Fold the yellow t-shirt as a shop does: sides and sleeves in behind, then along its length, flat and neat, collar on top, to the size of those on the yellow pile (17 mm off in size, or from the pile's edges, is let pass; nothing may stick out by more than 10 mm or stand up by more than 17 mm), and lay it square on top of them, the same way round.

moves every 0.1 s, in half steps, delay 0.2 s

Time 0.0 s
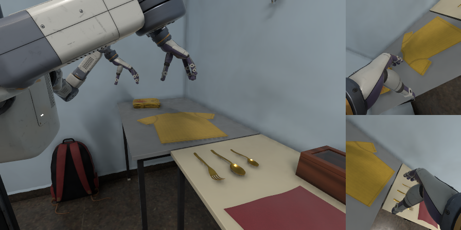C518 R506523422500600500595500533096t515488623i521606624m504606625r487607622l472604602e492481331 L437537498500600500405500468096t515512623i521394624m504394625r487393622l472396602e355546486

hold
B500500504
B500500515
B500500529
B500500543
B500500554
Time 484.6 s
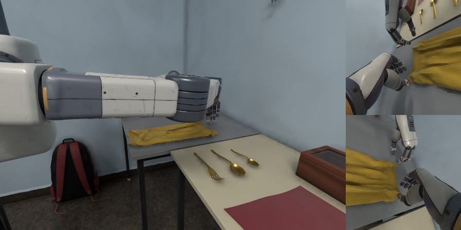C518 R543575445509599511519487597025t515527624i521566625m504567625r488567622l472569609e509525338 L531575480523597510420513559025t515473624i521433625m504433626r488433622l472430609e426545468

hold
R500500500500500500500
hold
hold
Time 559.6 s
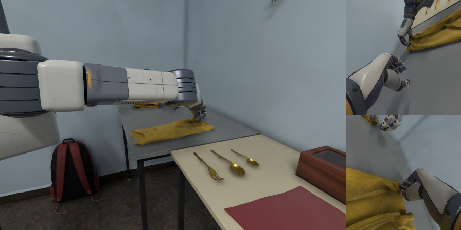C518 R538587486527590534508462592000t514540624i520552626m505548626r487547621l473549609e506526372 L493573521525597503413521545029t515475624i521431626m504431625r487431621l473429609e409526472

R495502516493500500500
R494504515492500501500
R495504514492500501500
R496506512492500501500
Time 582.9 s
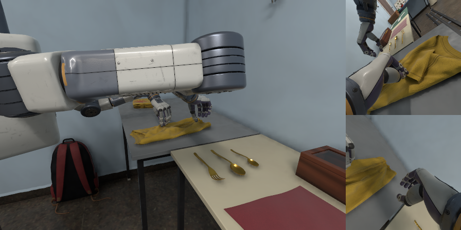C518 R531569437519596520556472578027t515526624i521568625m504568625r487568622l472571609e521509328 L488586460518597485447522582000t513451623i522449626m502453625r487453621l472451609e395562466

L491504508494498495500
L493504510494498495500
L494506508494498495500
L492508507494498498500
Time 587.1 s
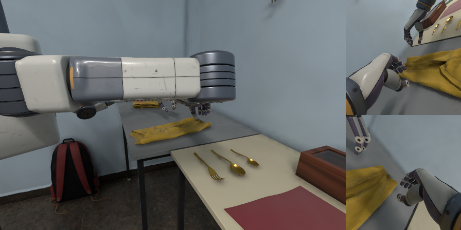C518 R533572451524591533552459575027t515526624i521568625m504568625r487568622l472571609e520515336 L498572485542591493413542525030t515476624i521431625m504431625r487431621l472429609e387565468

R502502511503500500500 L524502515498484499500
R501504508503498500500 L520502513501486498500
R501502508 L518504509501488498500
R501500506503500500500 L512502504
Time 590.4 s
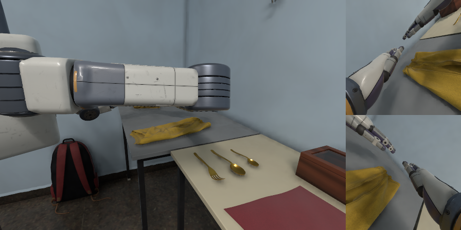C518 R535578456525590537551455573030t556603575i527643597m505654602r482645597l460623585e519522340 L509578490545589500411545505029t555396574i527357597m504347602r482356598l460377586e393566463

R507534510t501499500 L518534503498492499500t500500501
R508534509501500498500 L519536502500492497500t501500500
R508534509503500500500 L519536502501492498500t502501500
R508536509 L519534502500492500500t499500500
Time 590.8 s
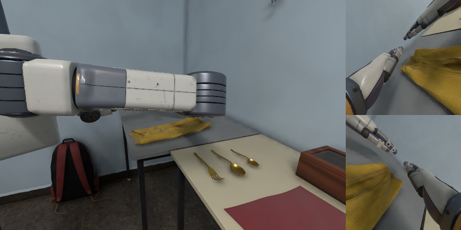C518 R537584458526589537551455573029t554604574i527643597m505654602r482645597l460623585e519525343 L512584491545589501411545500028t554395575i527357597m504347602r482356598l460377586e395568461

R507534510501500498500t501500500 L518532503498492499500t502501500
R506532509501500498500 L518532503500492497500t501500500
R507532508 L516532502500494497500
R507528508501500498500 L516528502498494499500
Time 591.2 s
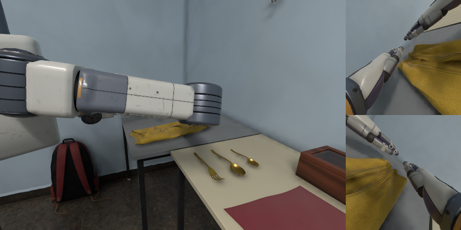C518 R539593460527589538551454573030t556604574i527643597m505654602r482645597l460623585e517533346 L517593491546588504412547494029t555396575i527357597m504347602r482356598l460377586e399569457

R505526506e493516510 L516526502500494500500t501500500
R505522506503500500500e494510508 L510522503501494498500
R504520505e494512508 L509520502
Re496510505
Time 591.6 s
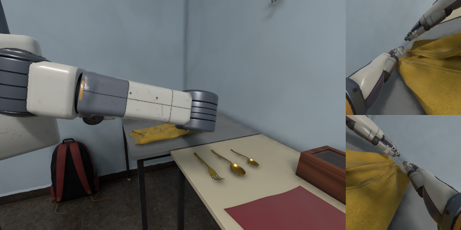C518 R540598461527588539550453572030t556604574i527643597m505654602r482645597l460623585e515536347 L520598492547588505412547491029t556396574i527357597m504347602r482356598l460377586e402568455

R502502501 L503502500500498500500t499499500
hold
R500500500
R500502500 L500502500
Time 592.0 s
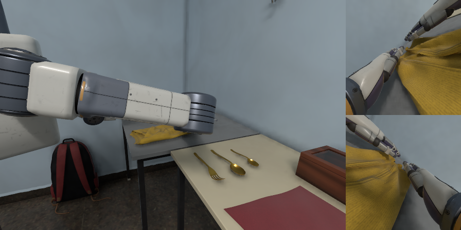C518 R540600462527588539550452572030t556604574i527643597m505654602r482645597l460623585e515537348 L521600492547588506413548489029t556396574i527357597m504347602r482356598l460377586e403568454

R500510500 L500510500
R500518500 L500518500
R500522500 L500522500
R500520503 L501522498
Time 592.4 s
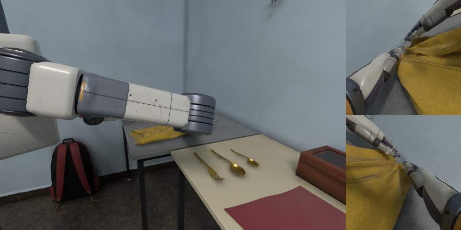C518 R540602462527588539550452572030t556604574i527643597m505654602r482645597l460623585e514539349 L521602492547588506413548489029t556396574i527357597m504347602r482356598l460377586e403569454

R499520502 L501518498
R499518502 L500516497
R500514500 L500514497
R499512502 L501514498
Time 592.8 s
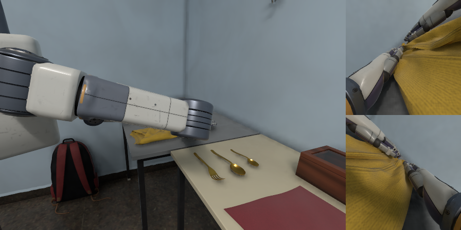C518 R540606462527588539550452572030t556604574i527643597m505654602r482645597l460623585e513541349 L521605492547588506413548489029t556396574i527357597m504347602r482356598l460377586e404569453

R500510503 L501510498
R500508503 L501506498
L501506498
R500504500 L501506498
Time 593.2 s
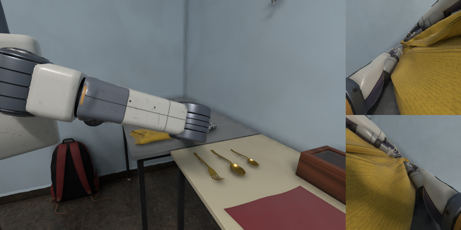C518 R540608463527588539550452572030t556604574i527643597m505654602r482645597l460623585e512544350 L521608491547588506413548489029t556396574i527357597m504347602r482355598l460377586e404569452

R500504500
hold
Lt499500500
hold
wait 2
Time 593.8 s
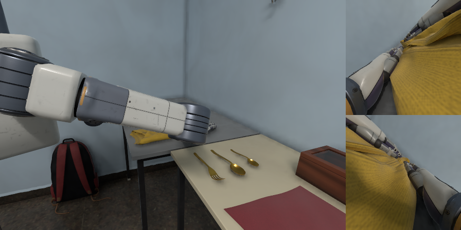C518 R540609463527588539550452572030t556604574i526643597m505654602r482645597l460623585e512544350 L521608491547588506413548489029t554396574i527357597m504347602r482355598l460377586e405569452

R500498500 L500502500t501500501
R498488499 L498490499m500500501
R497476498 L496478499t501500501
R492468494 L492468497
R486464492500502500500e513470490 L486464495500502500500
R478466486 L480464490
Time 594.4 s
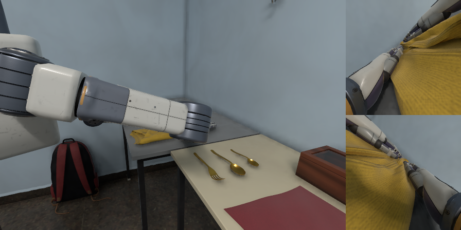C518 R540605462527588539550452572030t556604574i526643597m505654602r482645597l460623585e513542348 L521605491547588506413547489030t556396575i527357597m504346602r482355598l460377586e403570453

R473466482 L474466488
R465470476 L468470483m500500499
R458472473500502500500 L463474479500502500500e456522509
R453480469 L457478477t500500499e449518514
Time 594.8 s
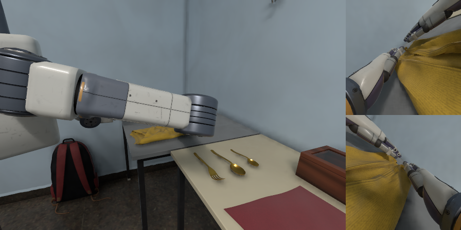C518 R535599459528588539551452571030t556604574i526643597m505654602r482645597l460623585e515538346 L517599489547588506413548490030t557397575i527357597m504347602r482355598l460377586e398573454

R451486468 L454484475e447518510
R451492468 L455492473500502500500
R453496469 L457496475
R458502473500502500500e502500487 L460500477
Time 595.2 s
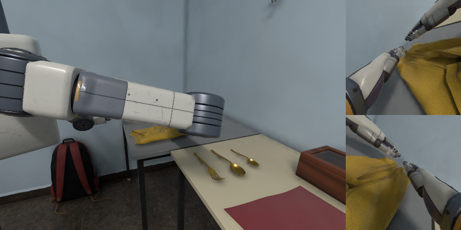C518 R524594452528588539552452571030t556604574i527643597m505654602r482645597l460623585e517536338 L507594483547588506413548491030t556396574i527357597m504347602r482355598l460377586e385578456

R464506475 L463506479497502500500t499499500
R470508480 L469510484
R475512483 L478510486500502500500
R483512490 L484512488
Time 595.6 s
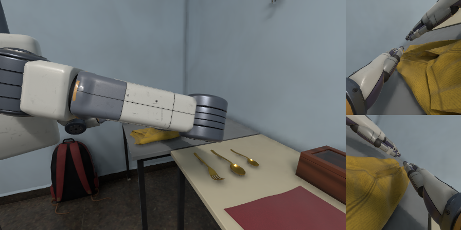C518 R516594446529587539552452570030t556604574i526643597m505654602r482645597l460623585e517537336 L498594478548588504413548491029t556396574i527357597m504347602r482355598l460377586e376582454

R488512493 L488510493
L492508497
hold
hold
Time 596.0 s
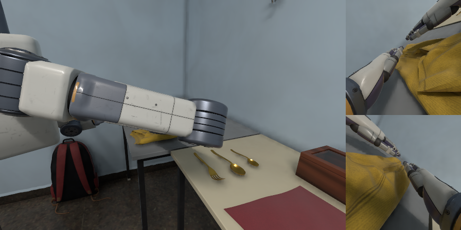C518 R512596444529588539552452570030t556604574i527643597m505654602r482645597l460623585e517539335 L495596476548588505413548492029t555396574i527357597m504347602r482355598l460377586e374584454

hold
R500514500 L500510500
R500528500 L500522500
R500532500 L501528498
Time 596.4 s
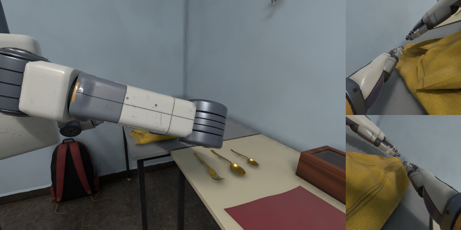C518 R512597444529588539552452570030t556604574i526643597m505654602r482645597l460623585e517540335 L495597476548588504413548492029t555396574i527357597m504347602r482355598l460377586e373584453

R500528500e496510509 L501528498
R500524500500502500500 L500526497
R499524502 L500524497
R499522502 L501520498
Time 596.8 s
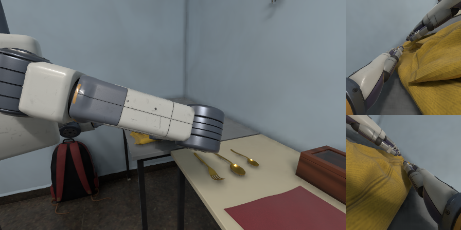C518 R512604444529588539553452570030t556604574i527643597m505654602r482645597l460623585e516543336 L495603476547588504412548492029t555396574i527357597m504347602r482355598l460377586e373585452

R499518502 L501516498
R500514500 L501514498
R500512500 L500512500
R500508500 L500510500
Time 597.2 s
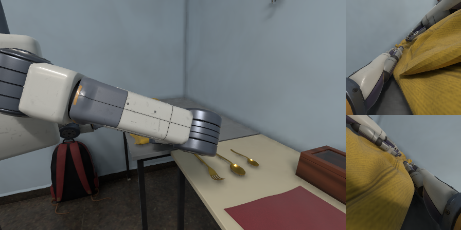C518 R512608444529588539553452570030t556604574i526643597m505654602r482645597l460623585e515545337 L495607476548588504413548492029t555396574i527357597m504347602r482355598l460377586e373586451

R500506500 L500506500
Lt501501501
hold
L500502500
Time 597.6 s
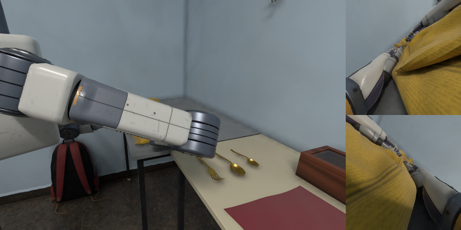C518 R512609444529588539553452570030t556604574i526643597m505654602r482645597l460623585e514546337 L495608476548588504413548492029t555396574i527357597m504347602r482355598l460377586e372586451

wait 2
R500488500 L498488499t499500500
R498474499 L496476499
R492466497 L491466496500502500500
R483464492e508478496 L488464493
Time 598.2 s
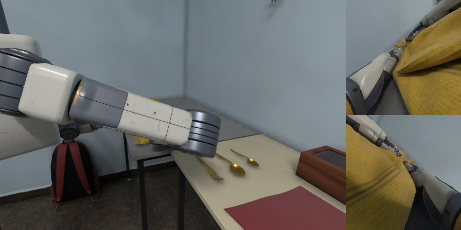C518 R512606444529588539553452570030t556604574i527643597m505654602r482645597l460623585e515545337 L495606475547588504412548492029t555396575i527357597m504347602r482355598l460377586e372586451

R476464489 L480464490
R471466485500502500500 L471468485
R464468481 L463470479500502500500
R457472477 L460474477
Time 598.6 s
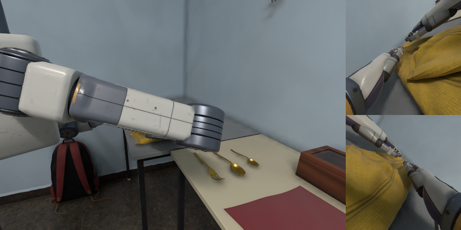C518 R507599442529588539553452569030t556604574i526643597m505654602r482645597l460623585e516541335 L490598473548588504412548493029t555396575i527357597m504347602r482355598l460377586e368586452

R451478475e499496504 L455480476
R448486476497502500500 L452486474500502500500
R448492476 L451492473
R449498474500502500500 L453496477
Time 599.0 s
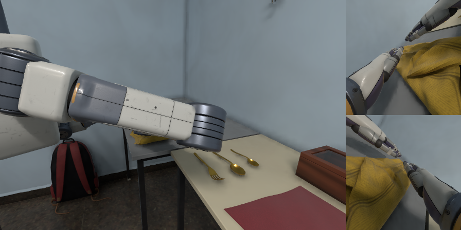C518 R497594436529588538554452569030t556604574i527643597m505654602r482645597l460623585e516541335 L481594468548588504412548494029t555396575i527357597m504347602r482355598l460377586e359587451

R455502476 L458502479
R460506480e493514510 L463506479499502502500
R468510486e494510511 L470510483
R474512488 L477512487500502500500
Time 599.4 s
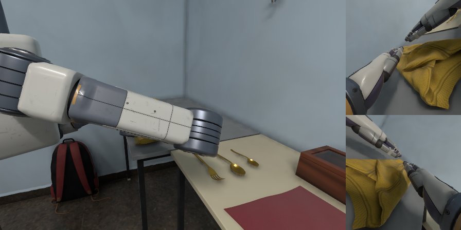C518 R488594432530588538555452568030t556604574i526643597m505654602r482645597l460623585e515544336 L472593463548588503412548494029t555396575i527357597m504347602r482355598l460377586e352588449

R480512490 L483512492
R488510493500502500500 L489510494
Le496506492
R498504499 L498502499
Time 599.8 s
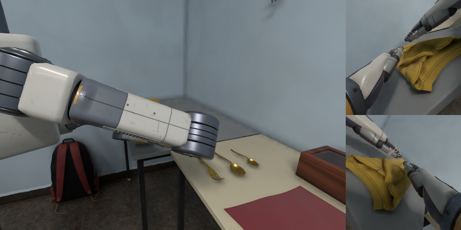C518 R483596429530588538555452568030t556604574i527643597m505654602r482645597l460623585e514548338 L467596460548588503412548495029t555396575i527357597m504347602r482355598l460377586e345588448

hold
hold
R499512502 L500512500
R499526502 L500522500
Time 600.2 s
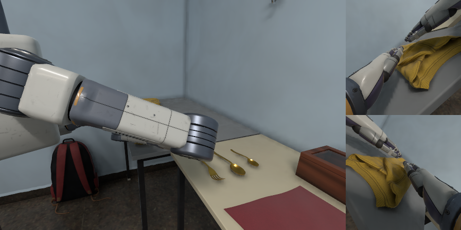C518 R482596429530588537555452568030t556604574i526643597m505654602r482645597l460623585e513548338 L467596460548588503412548495029t555396575i527357597m504347602r482355598l460377586e345589447

R500532500 L500528500
R501530498e496508502 L500528500
R500526500 L500526500
R500522500 L500524500
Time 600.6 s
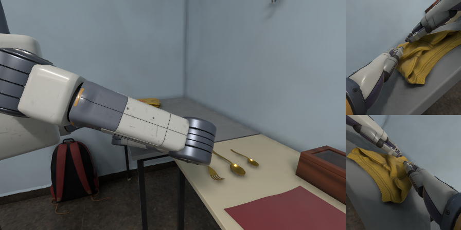C518 R482602429530588537555452568030t556604574i526643597m505654602r482645597l460623585e512550338 L467601460548588503412548495029t555396575i527357597m504347602r482355598l460377586e344589446

R500520500 L501520498
R500518500 L501516498
R500516500 L500514500
R500512500 L500514500
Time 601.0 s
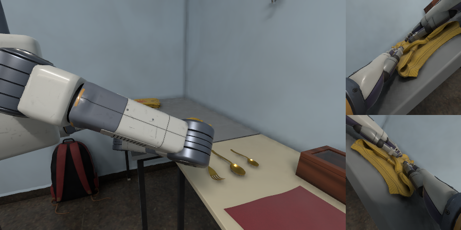C518 R482606429530588537555452568030t556604574i527643597m505654602r482645597l460623585e512552338 L467605460548588503412548495029t555396575i527357597m504347602r482355598l460377586e344589445

R500508500 L500510500
R500506500 L500506500
hold
hold
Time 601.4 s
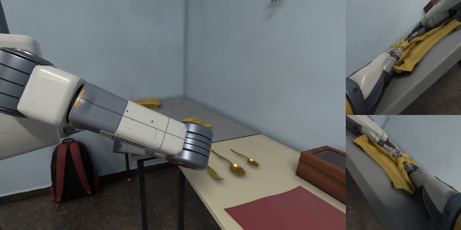C518 R482608429530588538555452568030t556604574i527644597m505654602r482645597l460623585e511554338 L467608460548588503412548495029t555396575i527357597m504347602r482355598l460377586e343590445

L500502500t501500500
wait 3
R503488500497498500500i501499500 L502486501502504501500
R503472500496496502500 L500470503500506503500
R506460502496496502500e514468498 L502460504502506504500
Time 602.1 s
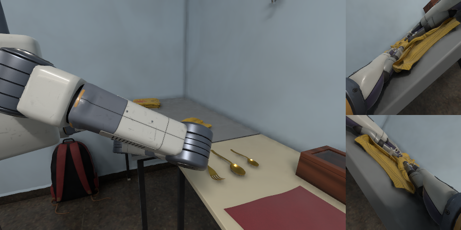C518 R482608429530588537555453569030t556604574i527643597m505654602r482645597l460623585e511553337 L467607460547588502412547496029t556396574i527357597m504347602r482355598l460377586e343589445

R506454502496494499500i500501500e516462499 L502456507502508504500
R510450503494492501500e518460493 L506452512503510502500
R515450504494494501500e518460489 L509450514503510502500
R519450504494494501500i499500500e517458488 L510450517504510505500
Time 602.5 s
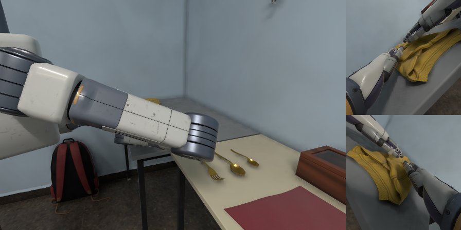C518 R484598429527589535552455573030t556604574i527644596m505654602r482645597l460623585e515546336 L468598462545589501411545502029t556396574i527357597m504347602r482355598l460377586e346585452

R524448505493492502500i500499500e518450483 L512450521504512505500
R528450506493490502500e516450479 L517452528504512505500
R534452508493492502500e514452478 L517452533504512505500
R538456509493492502500e513452477 L519456537504512505500
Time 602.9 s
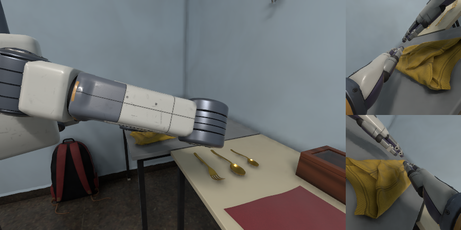C518 R489588430524591532548459578030t556604574i527643597m505654602r482645597l460623585e518536333 L470587466542591500410542511029t556396574i527357597m504347601r482355598l460377586e351579461

R543458510493492502500e512452474 L524460538502514504500
R544462511494492501500e508456479 L527464541504514505500
R547466511494490501500 L529466542504512505500
R550470513493490502500 L530468543504512505500
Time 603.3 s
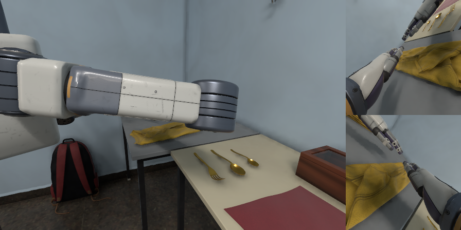C518 R497579432521593529544464582030t556604574i527643597m504654602r482645597l460623585e520526329 L475579474538592499410538521029t556396574i527357597m504347602r482355598l460377586e360572469

R552472514493492502500 L533474543504512505500
R550478513493492502500 L535480544504512505500
R550482513493492502500 L533484543504512505500
R548486513494492501500 L534486538504510505500
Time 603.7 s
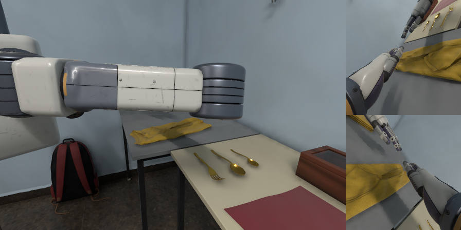C518 R508573435518595525539469587030t556604574i527643597m504654602r482645597l460623585e521519325 L482573484534594498411533530029t556396574i527357597m504347601r482355598l460377586e371564474

R545488514496494502500 L533488535503510502500
R540492513496494502500e499478504 L531492531503508502500
R538494513497494500500e500480507 L529494527502508504500
R534498511497494500500e500486507 L527496523502508504500
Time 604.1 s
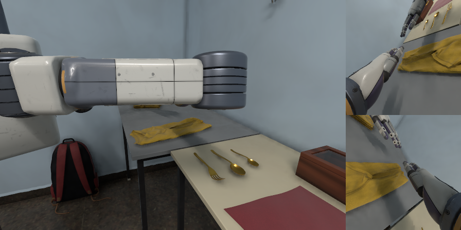C518 R518571438515596522534474590030t556604574i527643597m504654602r482645597l460623585e521514326 L489571492531595497412530538029t556396574i527357597m504347602r482355598l460377586e382557475

R527500508497496500500 L524498521503506502500
R515500504497498500500 L513502512
hold
hold
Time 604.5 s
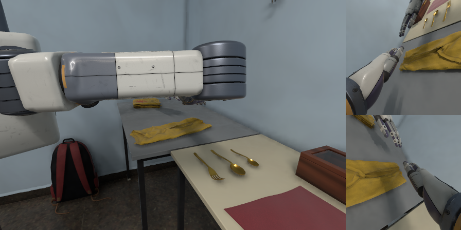C518 R523570440514597521531476592030t556604574i527643597m504654602r482645597l460623585e521511327 L493570496529596497414527542029t556396574i527357597m504347601r482355598l460377586e390551475

hold
L496504485498496499500
L493506470498492496500
R500500500 L489510462498488496500
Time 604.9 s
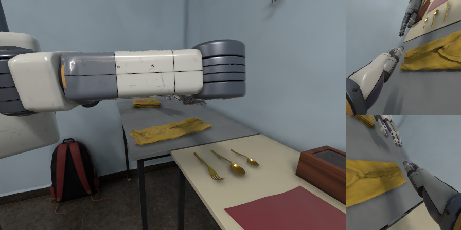C518 R523570440514597521531476592030t556604574i527643597m504654602r482645597l460623585e521511327 L493570495529596497413528541029t556396574i527357597m504347601r482355598l460377586e389553475

L489510459498488496500
L488514453496486495500
L489516449496484495500
L487518448496484495500
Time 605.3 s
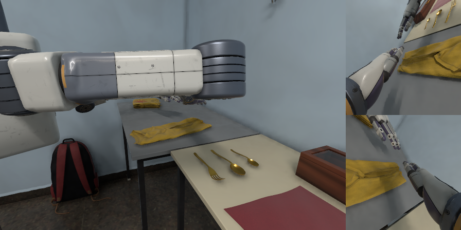C518 R523570440514597521531476592030t556604574i527643597m504654602r482645597l460623585e521511327 L491572487532595499411531534029t556396574i527357597m504347601r482355598l460377586e383558474

L487518445495484494500
L485520446495482494500
L487524448495482494500
L487526448496482492500
